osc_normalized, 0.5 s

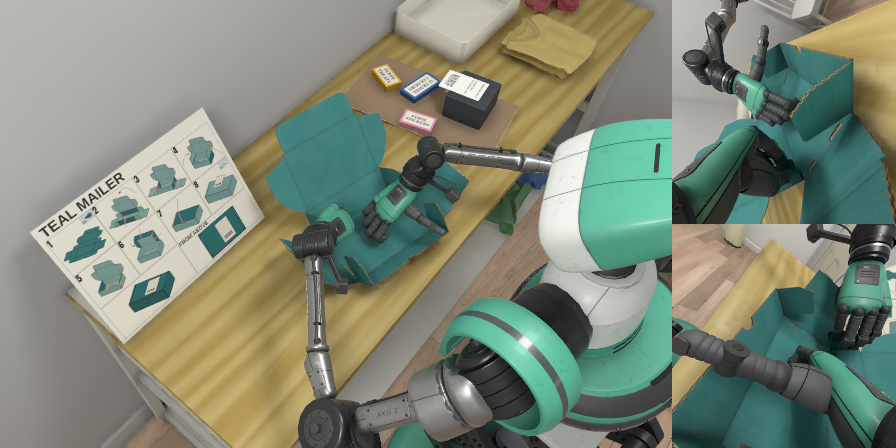R 472 -43 1, -1 -10 -99, 14 98 -10, 65, tips 122 1 31, 23 80 105, 6 82 106, -13 79 106, -32 69 91. L 542 108 52, 57 -5 -82, 8 100 0, 5, tips 13 -45 123, 17 -58 124, 4 -72 126, -12 -73 122, -27 -74 109. Base. Camera -33 614 1149, 43 -40 -81, -67 -74 1

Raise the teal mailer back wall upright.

[0.000, 0.000, 0.000, 0.000, 0.000, 0.000, -0.38, 0.000, 0.000, 0.000, 0.000, 0.000, 0.000, 0.000, 0.000, 0.000, 0.000, 0.000, 0.000, 0.000, 0.000, 0.000, -0.077, 0.007, -0.140, 0.013, 0.167, 0.005, 1.00, 0.000, 0.000, 0.000, 0.000, 0.000, 0.000, 0.000, 0.000, 0.000, 0.000, 0.000, 0.000, 0.000, 0.000, 0.000, 0.000, 0.000, 0.000]
